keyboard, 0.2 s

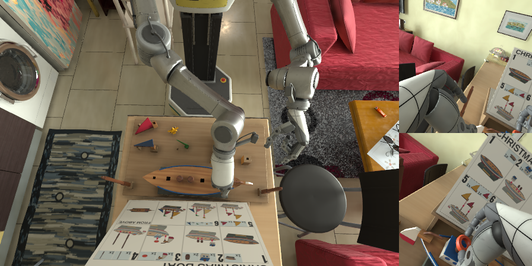R 83 727 82, 0 100 -3, -9 -3 -100, 17, tips 16 28 122, 18 73 124, 7 48 69, -11 45 62. L 245 643 161, -60 64 -48, -63 0 78, 28, tips 14 -20 134, 17 -82 135, 7 -47 80, -11 -44 72. Base. Camera 1767, 0 94 33, 100 0 0

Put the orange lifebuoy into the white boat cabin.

R> a1 w1 x15
